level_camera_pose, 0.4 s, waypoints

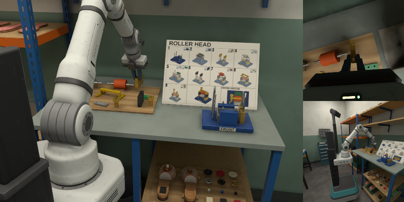R -65 463 1304, 11 94 32, 94 0 -34, 16. Base. Camera 547, 0 41 91, 100 -1 0
R484616576511594532594500466016 B500500500

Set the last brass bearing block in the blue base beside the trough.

R489597566512594532594499467002
